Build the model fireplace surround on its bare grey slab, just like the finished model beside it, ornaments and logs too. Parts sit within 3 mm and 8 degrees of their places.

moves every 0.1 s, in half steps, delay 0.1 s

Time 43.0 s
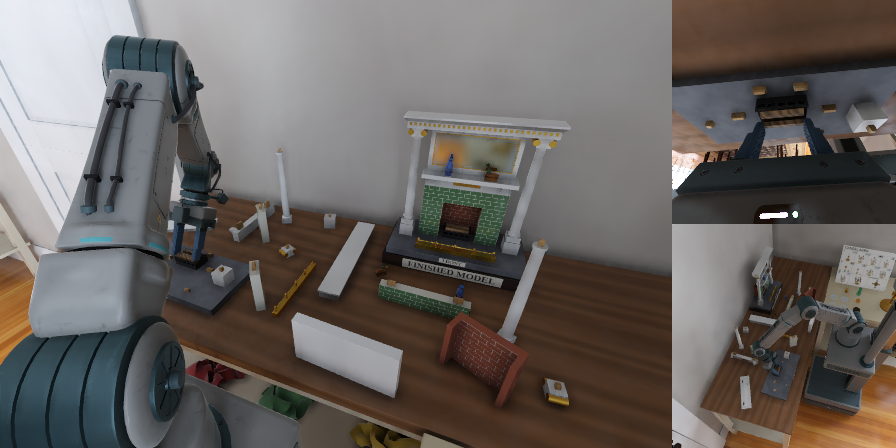C532 R405624408480587454592500460055e438518369

hold
hold
R500504500500500500510
R500504500500500500509
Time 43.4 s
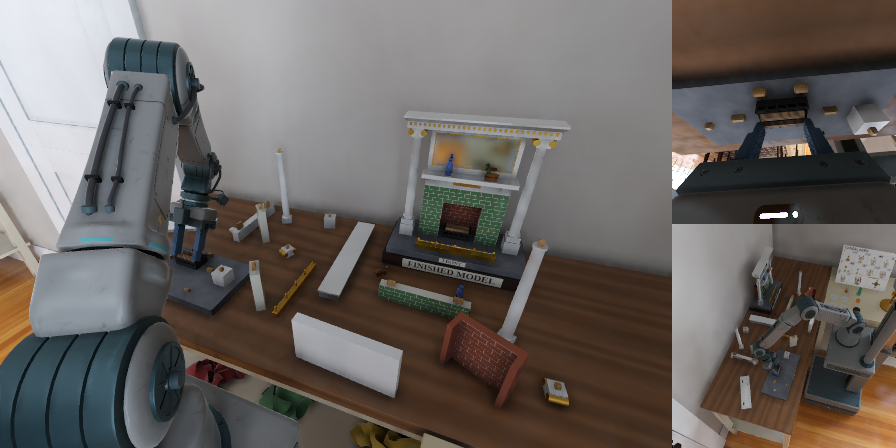C532 R405624408480587454592500460055e438519370

hold
hold
R501496497
R502482499
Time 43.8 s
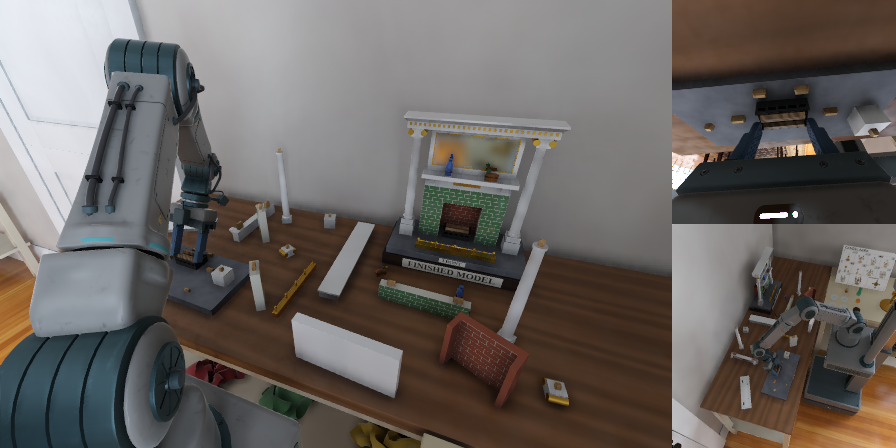C532 R405625408480587454592500460064e438519370

R504466499502500499500
R521462494506500498500
R543468489509500496500
R571482482514500492500
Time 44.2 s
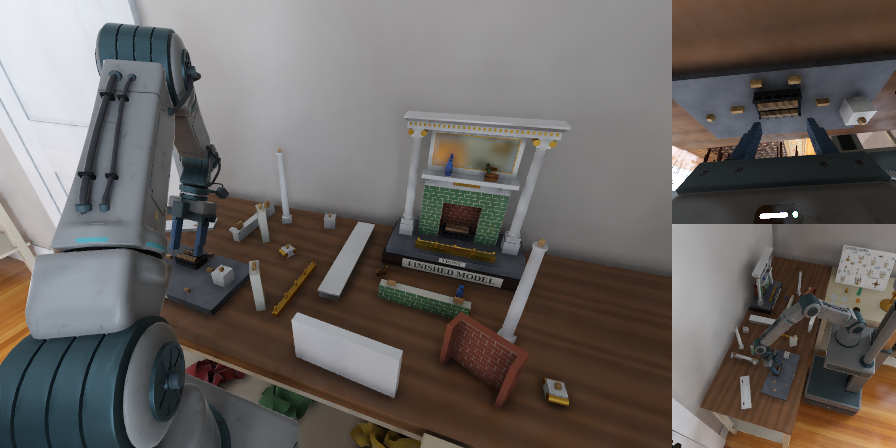C532 R408619407481588457592500460064e439515367

R588492478516500491494
R599498473519500493500
R604500475520500492474
R604502475520498490500
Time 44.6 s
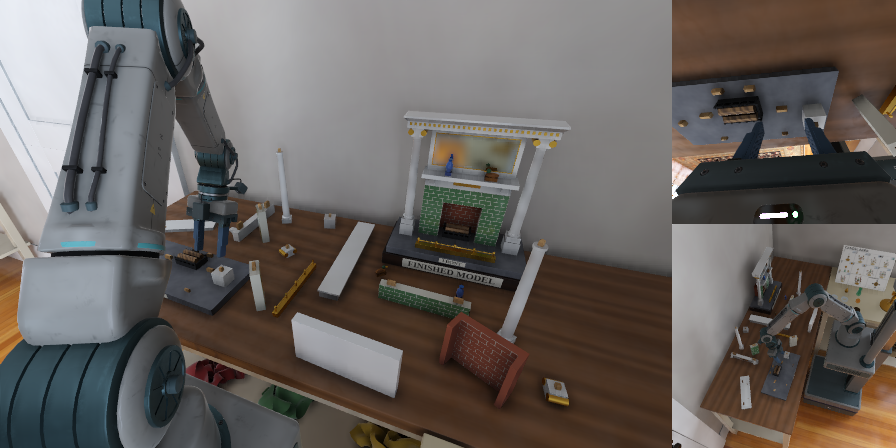C532 R426618403485594468592501460044e445505359

R602502474520498490491
R604506473520500490500
R604508473520500492500
R602512474520500492500
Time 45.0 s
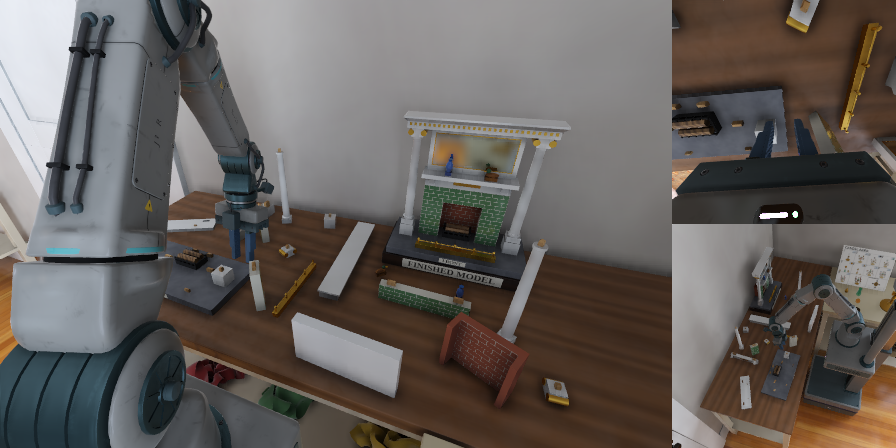C532 R447619398492598482592500460029e452497351

R600514475520500490500
R595516475518500491500
R584516479516500491500
R566516482513500495500
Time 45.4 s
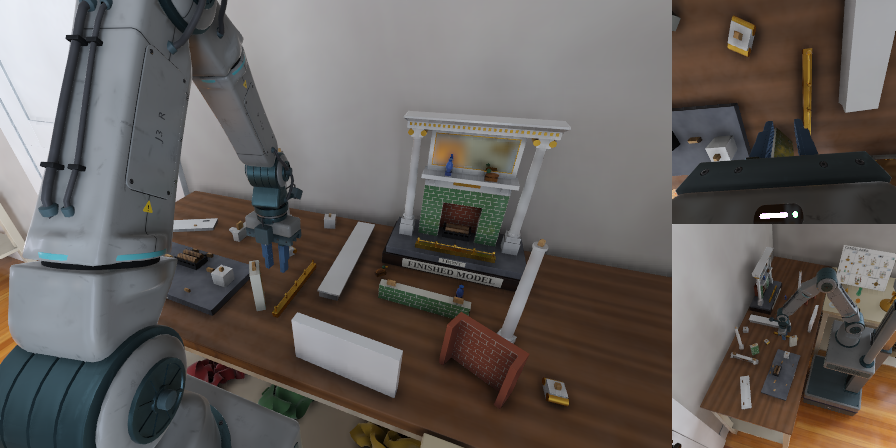C532 R467622393498600495592500460029e458493345

R547512488
R526506494
R510502498499500498500
hold
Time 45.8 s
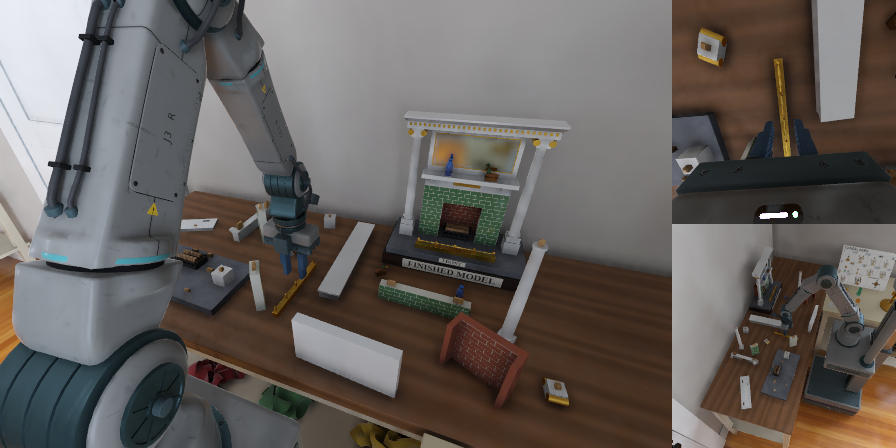C532 R476624391499600500592501460029e463492343

R497500499
hold
hold
R500516500502500499500
R500532500
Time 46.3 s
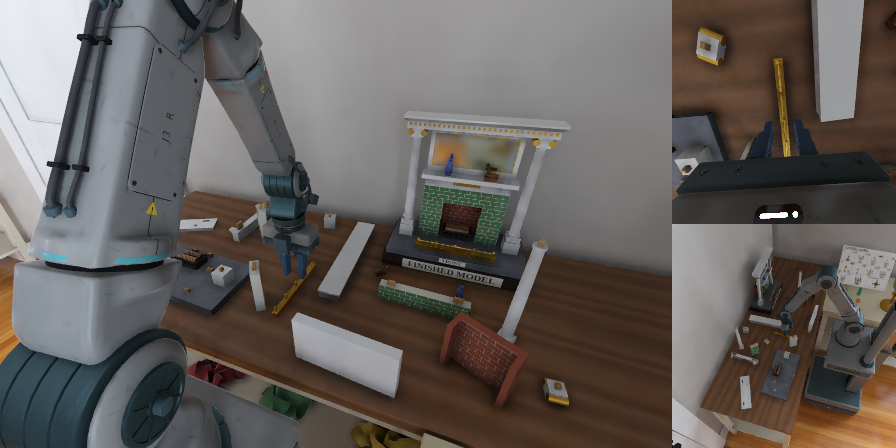C532 R476624391500600500592500460029e463492343

R500540500
R498538501
R499532498
R500526500
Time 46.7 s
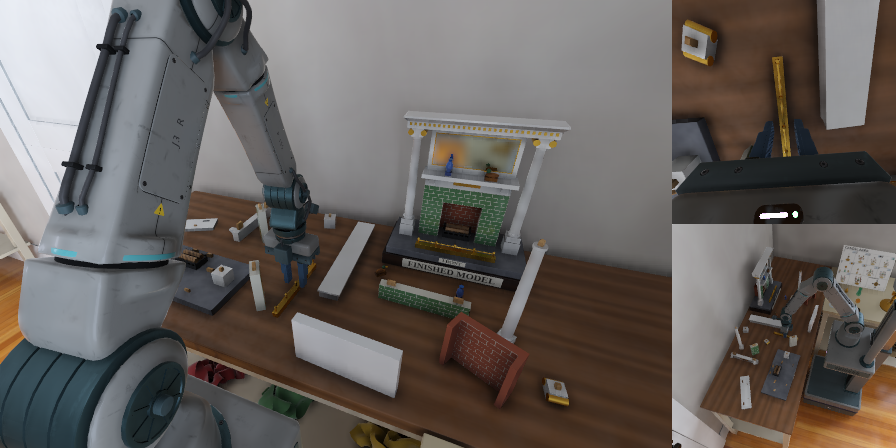C532 R476631391500600500592500460029e464496348

R500514500
hold
hold
R500500500501500502471
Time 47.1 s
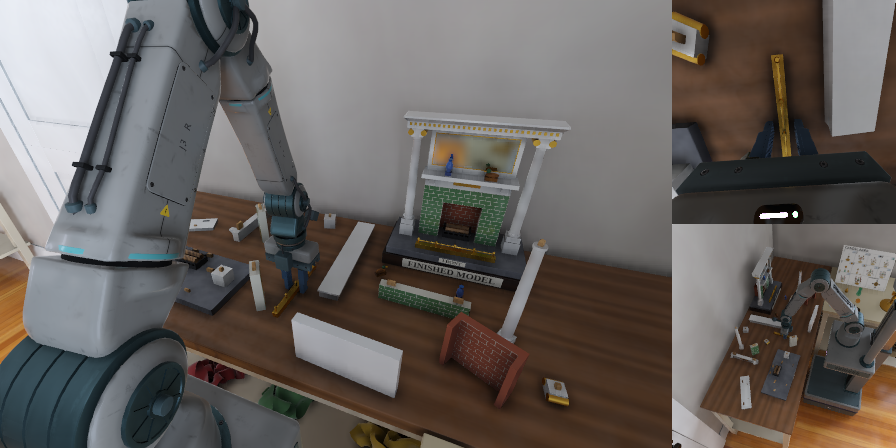C532 R475634391500600500592500460029e464498351

hold
R502500499500500500500
hold
hold
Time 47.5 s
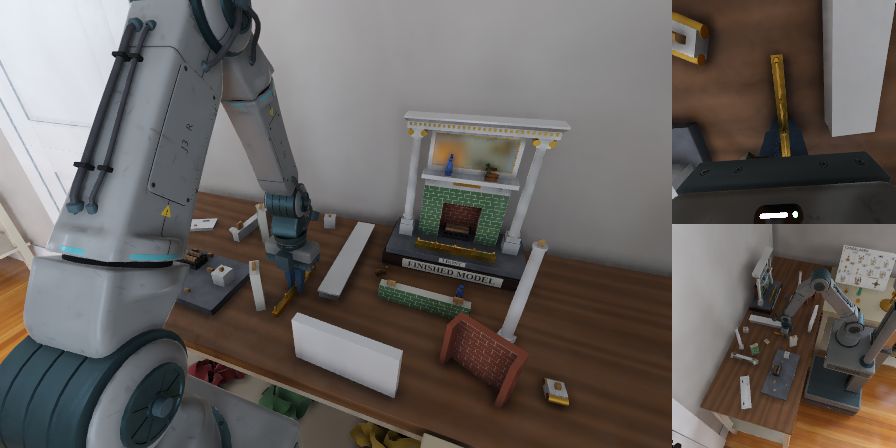C532 R476634391500600501592500460012e465498350

hold
R500480500500496500500
R497458499498488501500
R496436500500478500500
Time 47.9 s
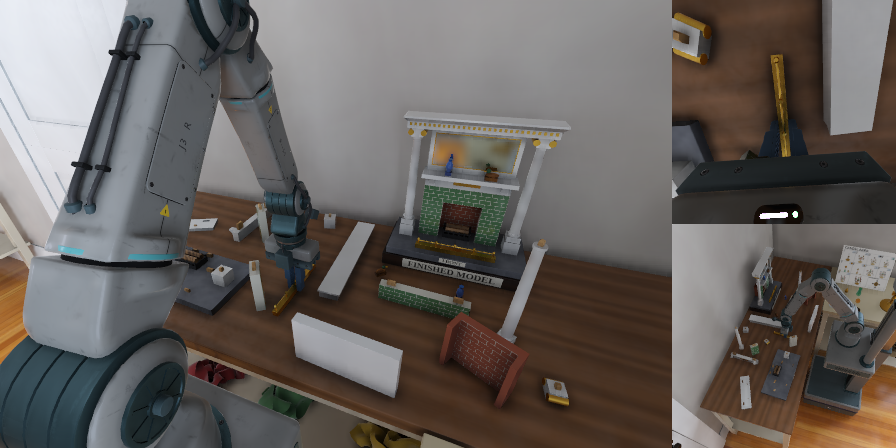C532 R476632391500600500593500462013e465497350

R492424501500470500500
R486416502500464500500
R477416501500462500500
R463420500498462501500
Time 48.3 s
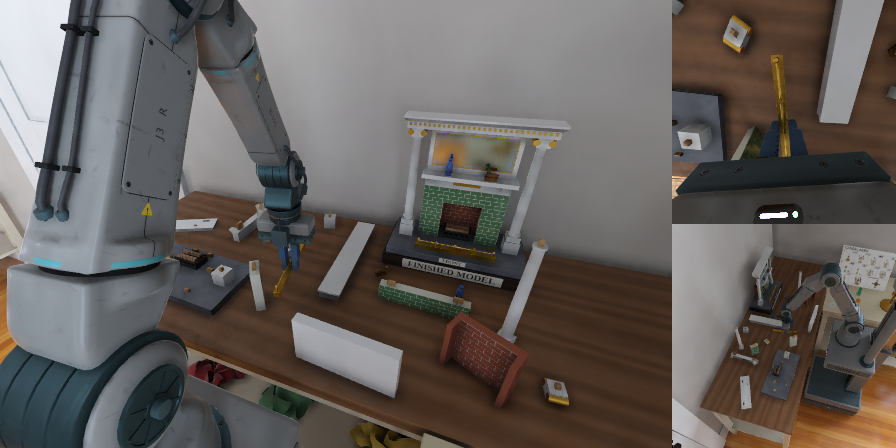C532 R473616391500600500599500483013e463490339

R451426500498462501500
R436440502500462500500
R425452502500460500500
R419468502500460500500
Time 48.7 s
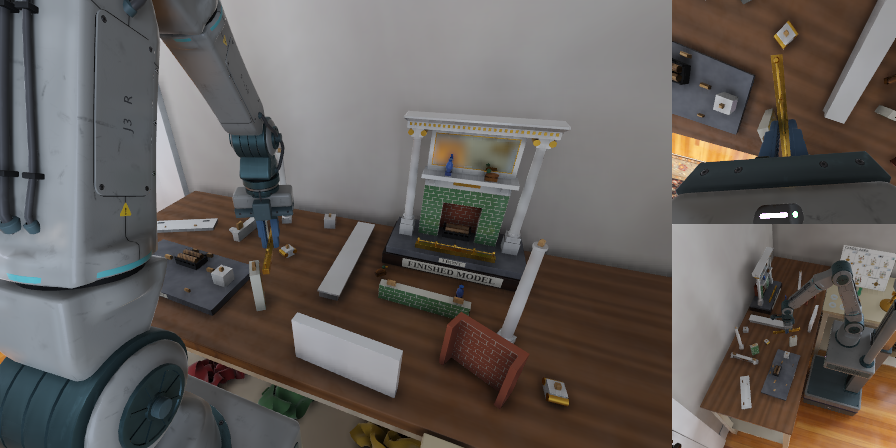C532 R462602391500600500599500511013e458483328

R415480504500460500500
R413494503500462500500
R411502504500462500500
R410510502500462500500
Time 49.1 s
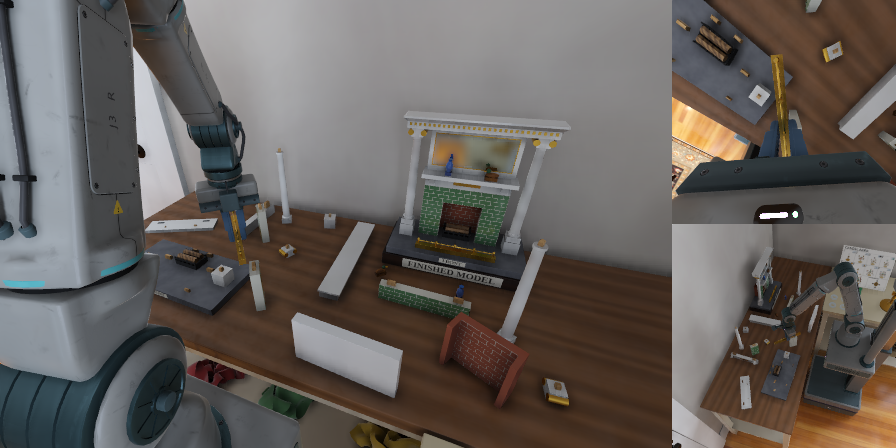C532 R445599391501600500593499538013e454482326

R413516503498460501500
R413524503499460503500
R417532503501462502500
R420538500500462500500
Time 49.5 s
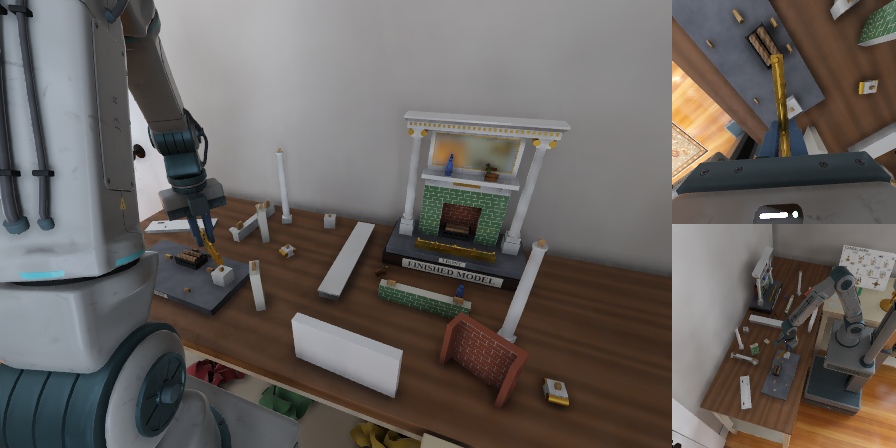C532 R427603392500600500578500562013e449484330

R421542502500460500500
R425548502500460500500
R429552501501462502500
R435554500501464502500
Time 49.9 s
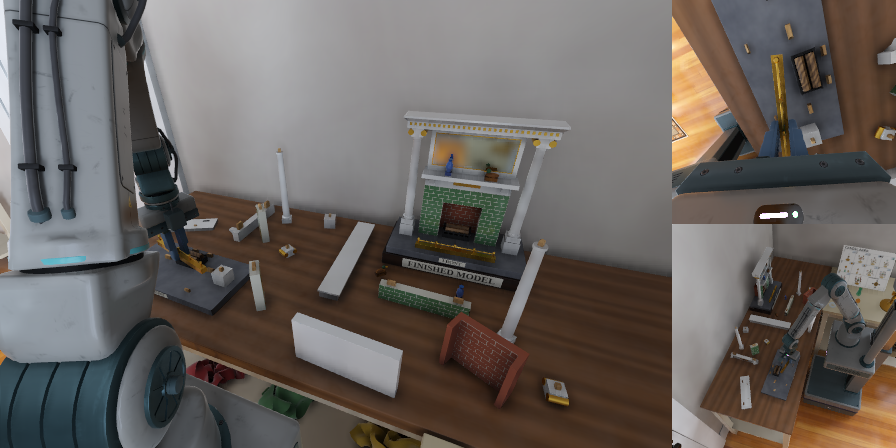C532 R411612392501600500558500581013e444489340

R442552502500468500500
R453546502500476500500
R466536501500486500500
R481520501
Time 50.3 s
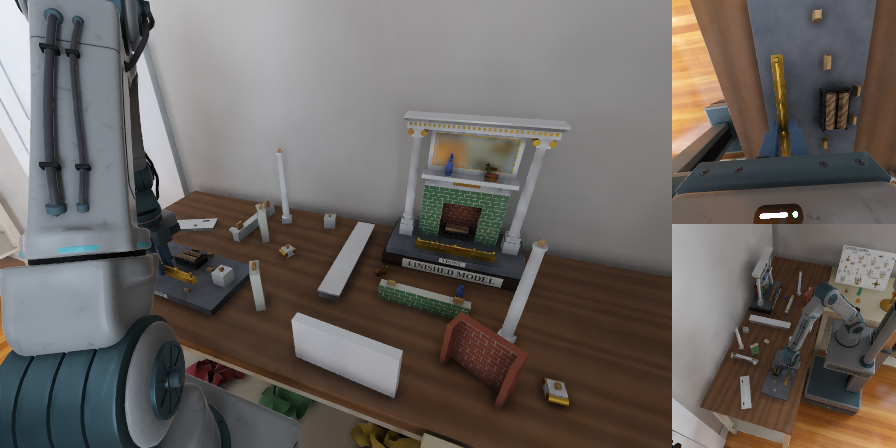C532 R400622392500600500540500592013e438496349

hold
hold
hold
hold
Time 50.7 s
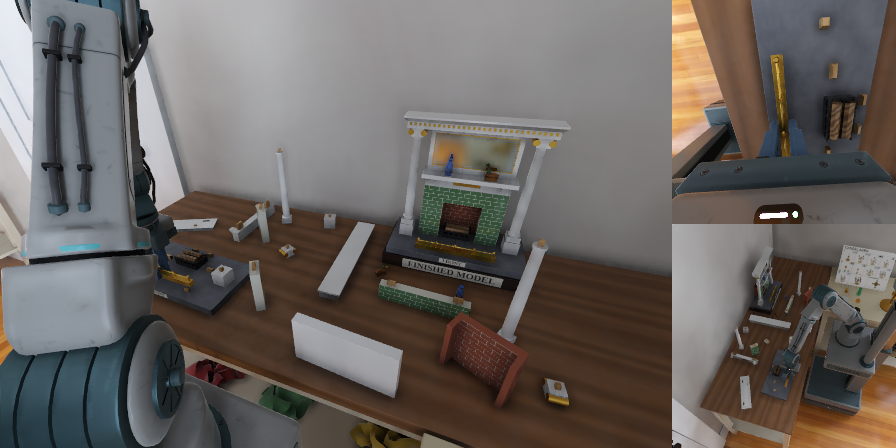C532 R398624392500600500539500592013e436498351

R501506497501500502500
R501512497
R501514497501500502500
R500512500
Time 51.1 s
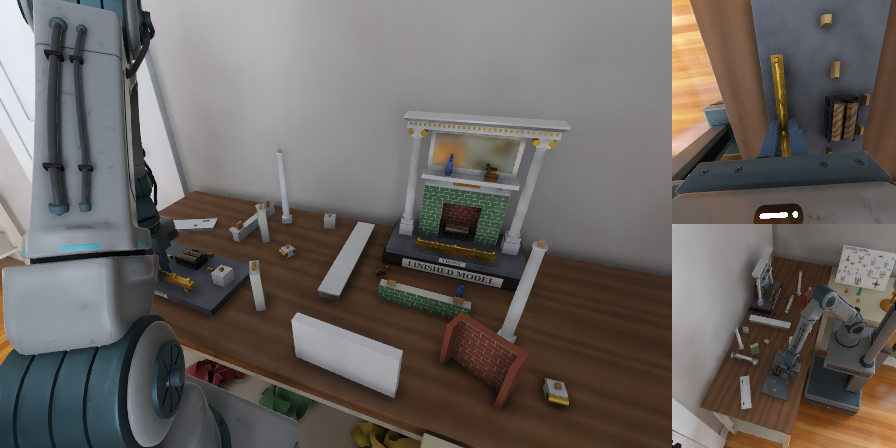C532 R398626392499600500539500592013e436498351

R502510499
R500510500
R500510500
R500510500
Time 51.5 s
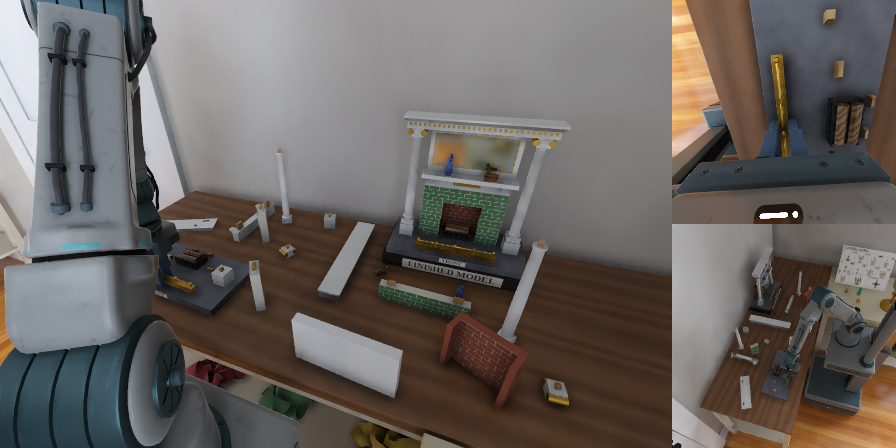C532 R398628392499600500539500592013e435499352

R500508500
R500508500
hold
hold
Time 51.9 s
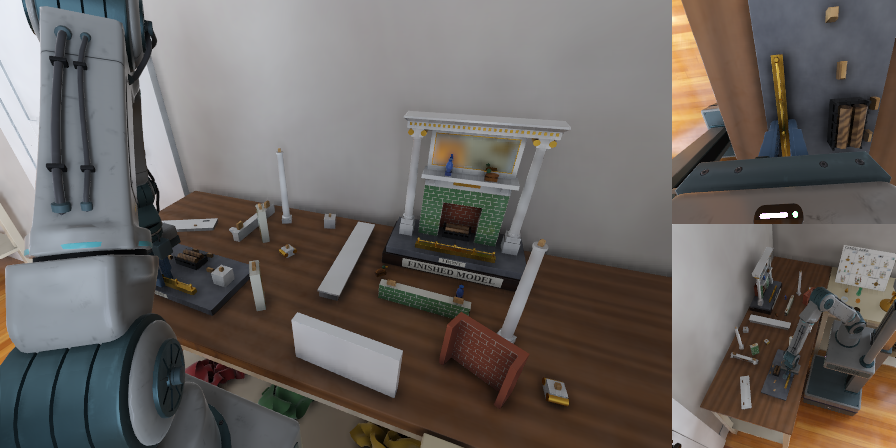C532 R398630392499600500539500592013e435500353

R500502500500500500510
R500502500500500500508
hold
hold
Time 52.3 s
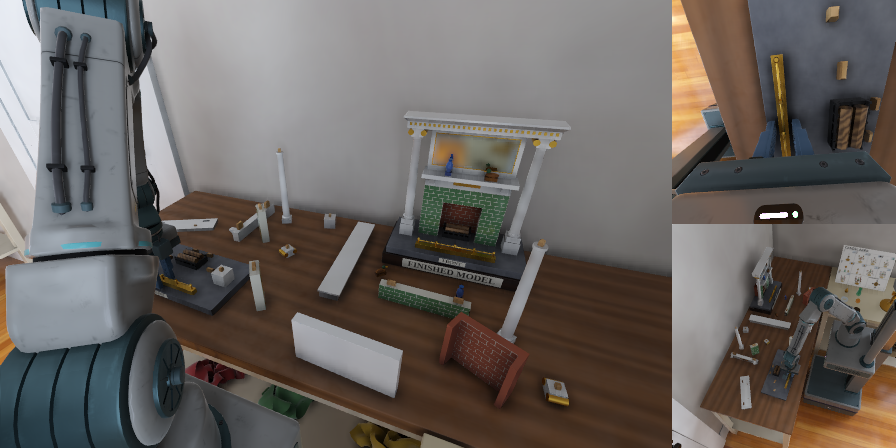C532 R398630392499600500539500592023e435501354

R502496499
R502482499
R504464499500498500500
R522452496500490500500
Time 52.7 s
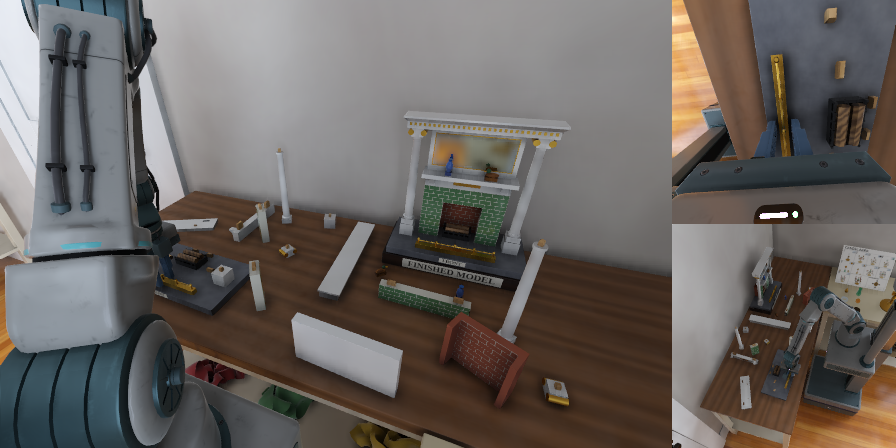C532 R398628392499600500539500592021e435500353

R544450491500482500500
R569452485500476500500
R586454483500470500522
R594456482500468500500
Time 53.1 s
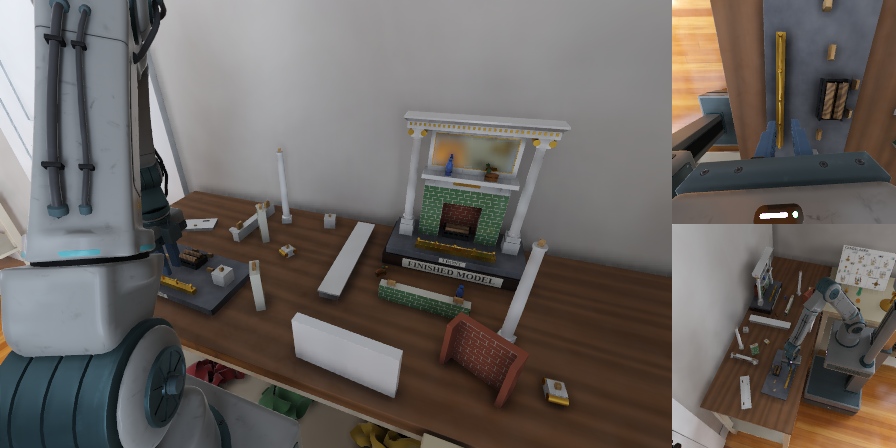C532 R409618390499600500527500596021e443493346

R598458480499468498540
R597460478499468498523
R595460479499468498500
R596460481498468501500
